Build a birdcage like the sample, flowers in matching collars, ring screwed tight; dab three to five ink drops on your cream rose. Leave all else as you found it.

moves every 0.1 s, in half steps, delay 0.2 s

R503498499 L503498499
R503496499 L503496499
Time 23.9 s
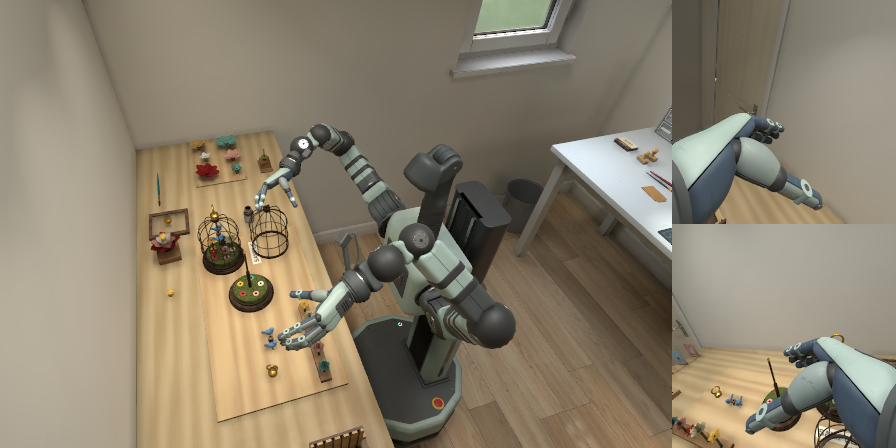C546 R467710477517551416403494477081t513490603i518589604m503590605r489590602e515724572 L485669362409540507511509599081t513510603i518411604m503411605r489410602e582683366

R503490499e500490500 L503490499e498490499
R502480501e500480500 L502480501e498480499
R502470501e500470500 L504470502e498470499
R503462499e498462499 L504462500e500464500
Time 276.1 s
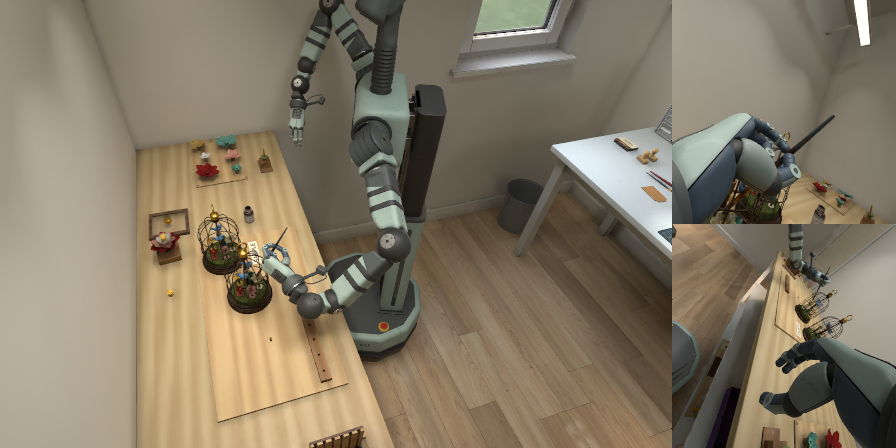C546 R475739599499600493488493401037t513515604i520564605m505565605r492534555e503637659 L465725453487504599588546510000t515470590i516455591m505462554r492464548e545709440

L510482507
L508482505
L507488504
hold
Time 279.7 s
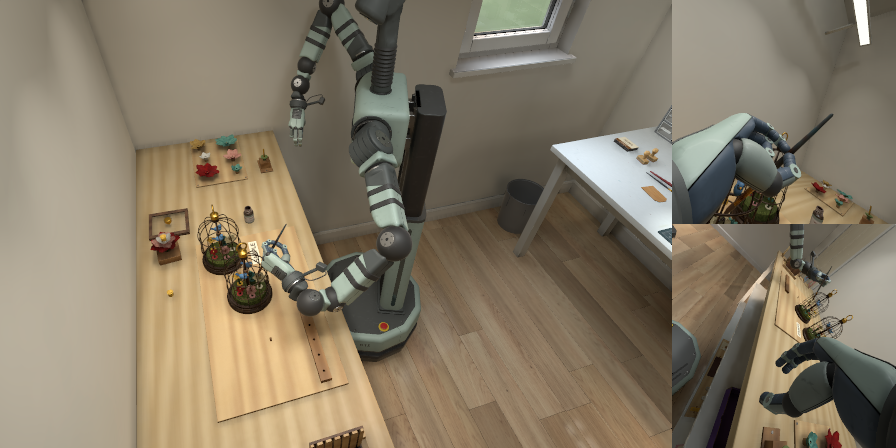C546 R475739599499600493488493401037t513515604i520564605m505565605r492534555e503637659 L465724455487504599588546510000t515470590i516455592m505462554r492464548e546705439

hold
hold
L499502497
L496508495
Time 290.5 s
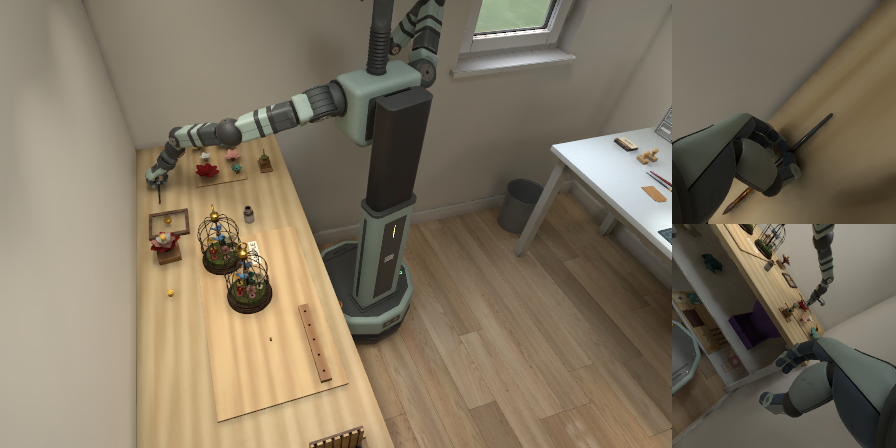C546 R532739668494600497413493450037t513515604i520564605m505565605r492534555e597637681 L340779576497600509595500532000t515469590i516455591m505462554r492464548e423702553

Lt500498499i500503499
Lt500499500i500501500
Lt500501500i500499500
hold
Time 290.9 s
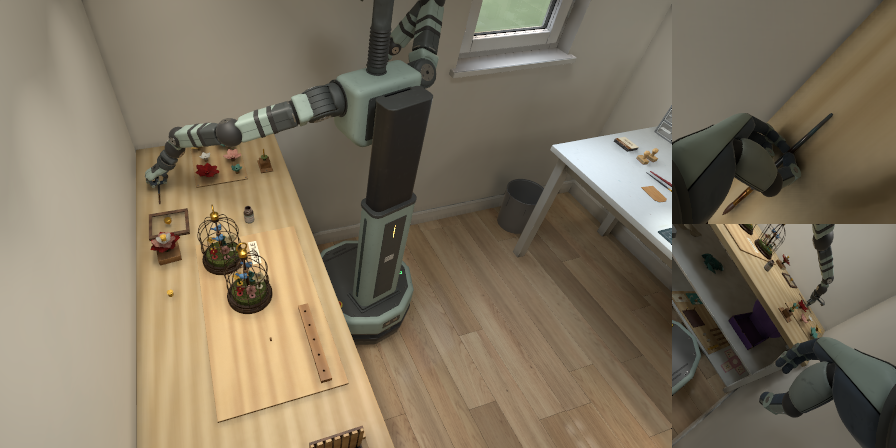C546 R532739668494600497413493450037t513515604i520564605m505565605r492534555e597637681 L340779576497600509595500532000t515470590i516455591m505462554r492464548e423702553

Lt500501500i500499500
Lt500501500i500499500
Lt500504500i500496500
Lt500508500i499490500m500501502r500501502
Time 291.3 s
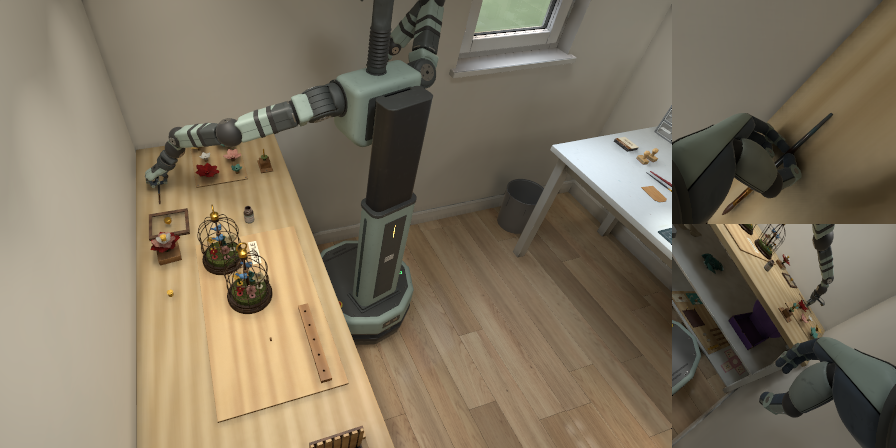C546 R532739668494600497413493450037t513515604i520564605m505565605r492534555e597637681 L340780576497600509595500532000t515471590i516454591m505462554r492464548e423702553

Lt499510501i498488500m500500505r500501504
Lt499509501i498489500m500500505r500501505
Lm500500505r500501504
L504492499t500501500i500498500m500501504r500501504
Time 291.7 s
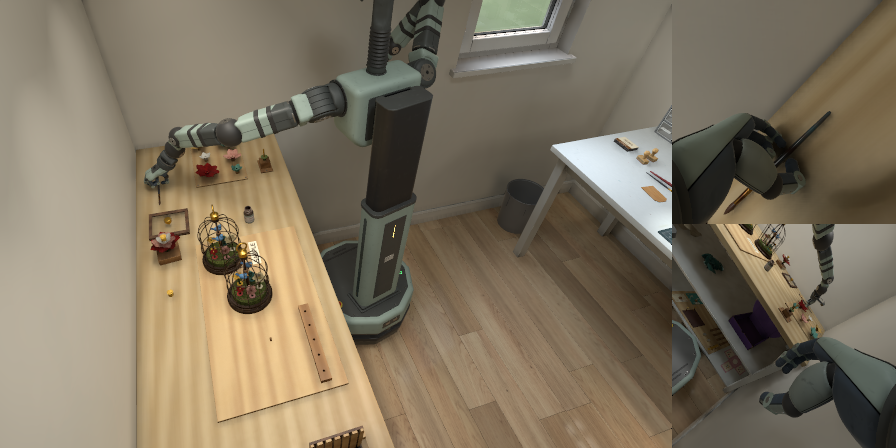C546 R532739668494600497413493450037t513515604i520564605m505565605r492534555e597637681 L340780576497600509595500532013t515479590i515444591m506463557r492465551e423702553

L504484499t500497500i500504500m500501502r500500502
L502464499t500495499i501506499m500500498r500500498
L505446502500500504500m500500497
L517432506496498517500t500499500i500501500m500500499r500500499
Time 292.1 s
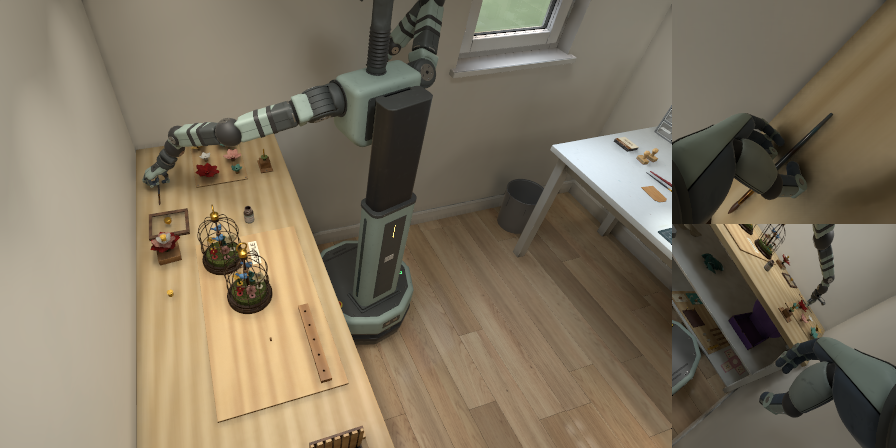C546 R532739668494600497413493450037t513515604i520564605m505565605r492534555e597637681 L340778576497600509595500532014t514480590i514442591m505464562r492466555e423701552

L529424508489496528500t500502501i499496501m500500502r500500502
L538424511486496537500t500505501i499494501m500500503r500500503
L542432514488496541500
L535450513490498531500
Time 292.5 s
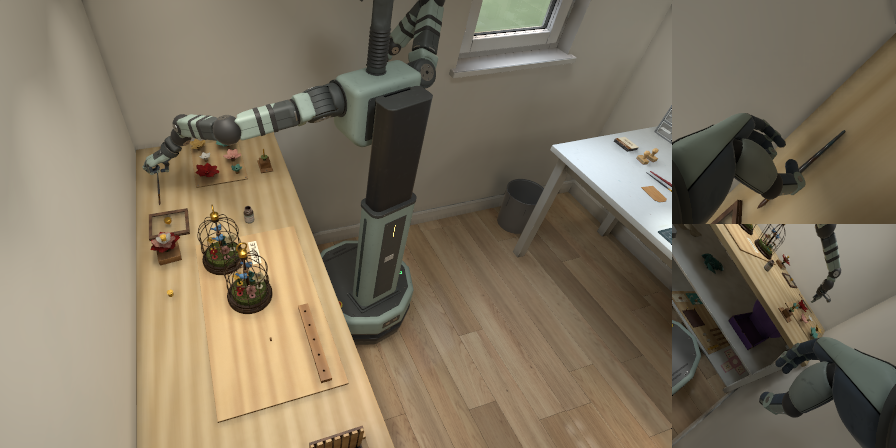C546 R532739668494600497413493450037t513515604i520564605m505565605r492534555e597637681 L343763577482598504593516534013t514479590i514443591m506464561r492466554e424693543

L522468509493498520500
L512484504495500510500
hold
hold
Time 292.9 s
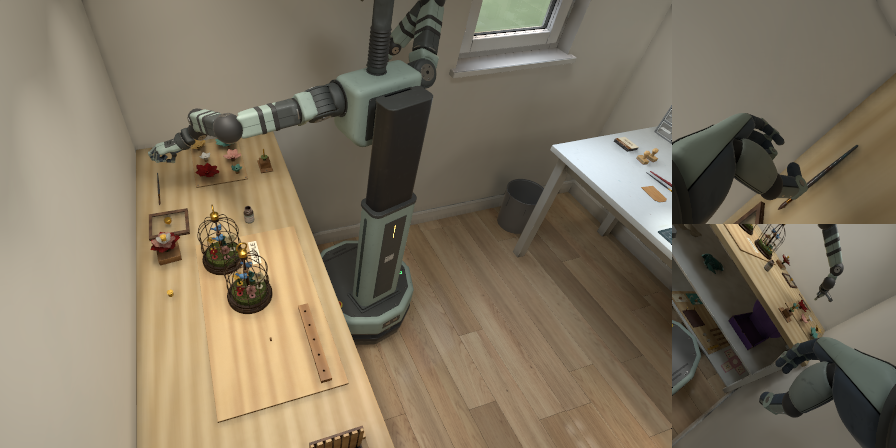C546 R532739668494600497413493450037t513515604i520564605m505565605r492534555e597637681 L348753579462593497587537534018t514482591i514439591m506464562r492466555e426688537

hold
E508498
E531493
E564486
L502498499 E597479
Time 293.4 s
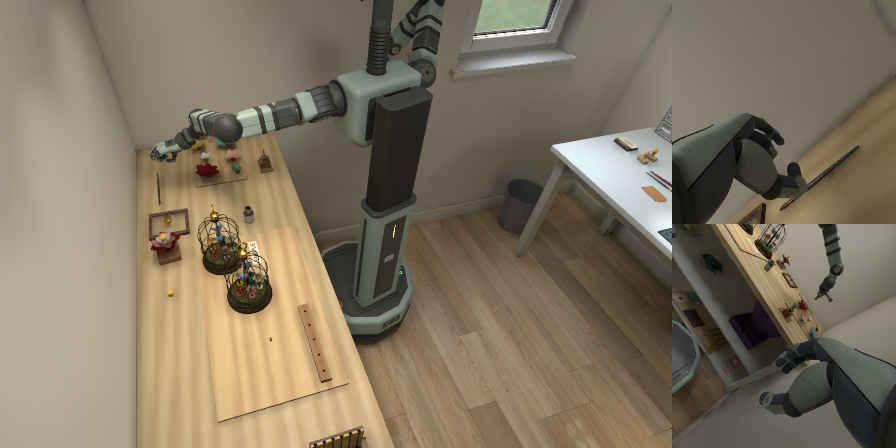C546 R532739668494600497413493450037t513515604i520564605m505565605r492534555e597637681 L348753579462592496587537533018t514482591i514439591m505464562r492466555e426688537

E620474
E628472
E618474
E593479
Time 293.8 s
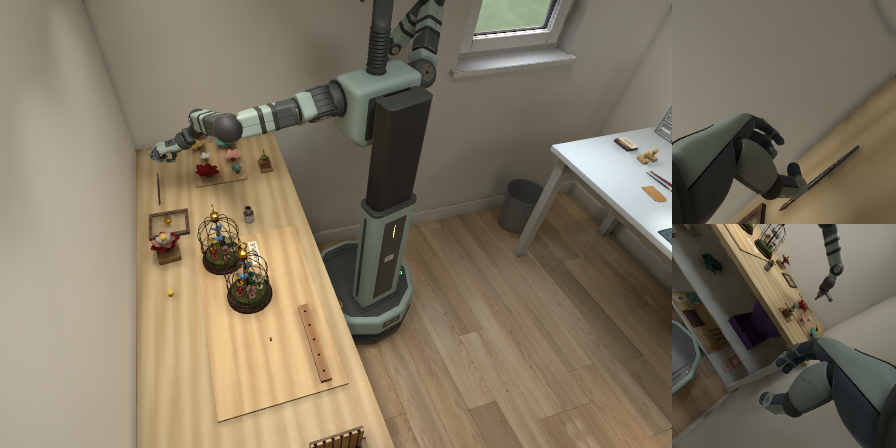C546 R532739668494600497413493450037t513515604i520564605m505565605r492534555e597637681 L348753579462592496587537533018t514482591i514439591m505464562r492466555e426688537

E557487
hold
hold
hold
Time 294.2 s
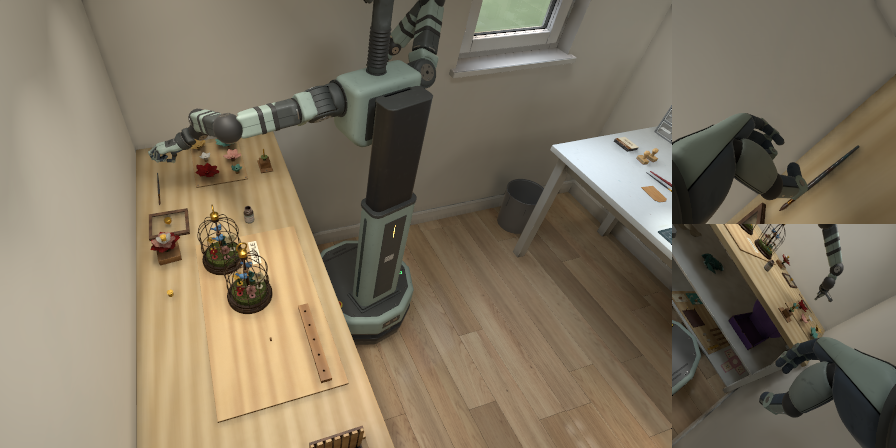C546 R532739668494600497413493450037t513515604i520564605m505565605r492534555e597637681 L348753579462592496587537533018t514482591i514439591m506464562r492466555e426688537

hold
hold
hold
hold
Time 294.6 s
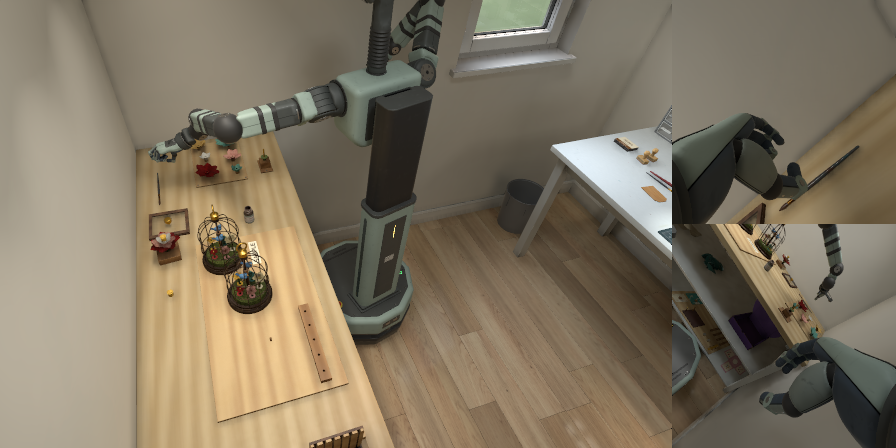C546 R532739668494600497413493450037t513515604i520564605m505565605r492534555e597637681 L348753579462592496587537533018t514482591i514439591m506464562r492466555e426688537

hold
hold
hold
hold
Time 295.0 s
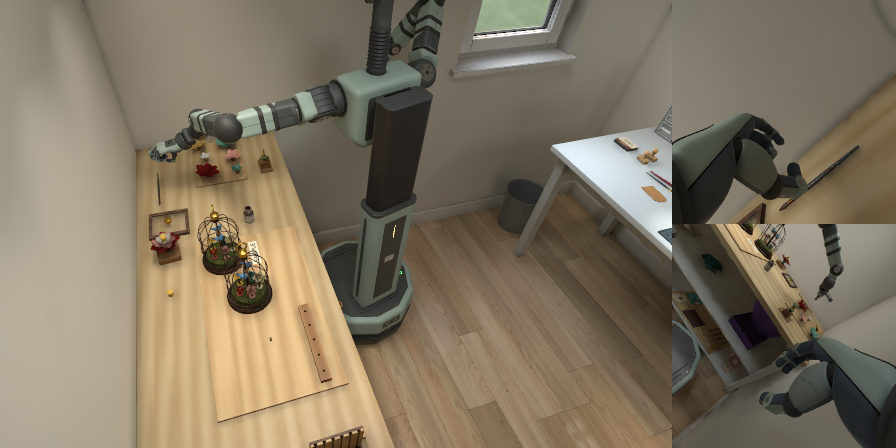C546 R532739668494600497413493450037t513515604i520564605m505565605r492534555e597637681 L348753579462592496587537533018t514482591i514439591m505464562r492466555e426688537

hold
hold
hold
hold
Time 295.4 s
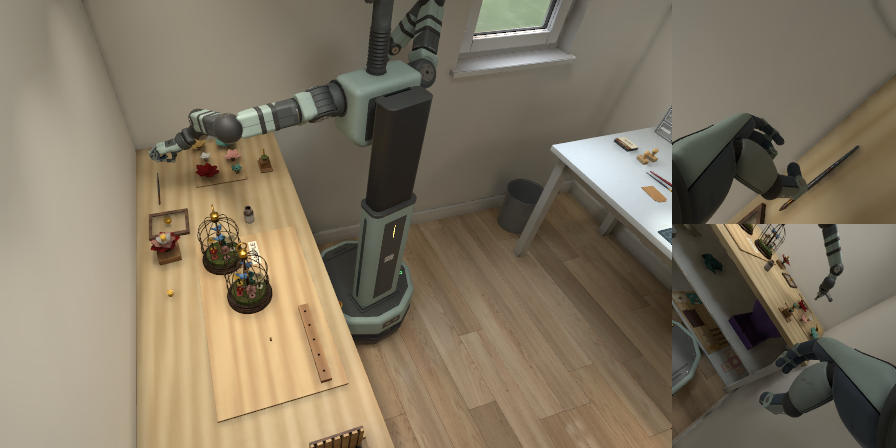C546 R532739668494600497413493450037t513515604i520564605m505565605r492534555e597637681 L348753579462592496587537533018t514482591i514439591m505464562r492466555e426688537

done
